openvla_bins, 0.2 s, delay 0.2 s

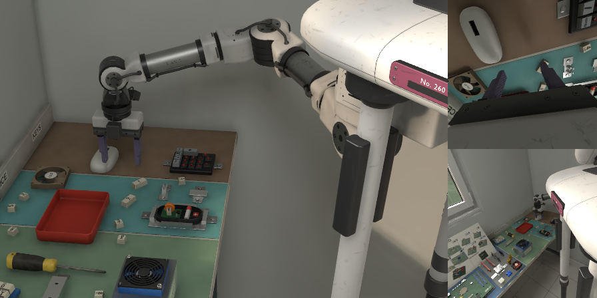R -249 22 1584, 0 86 51, 99 7 -12, 72. Base. Camera 901, 1 -86 -52

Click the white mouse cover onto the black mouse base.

114 124 146 129 130 128 166 128 128 128
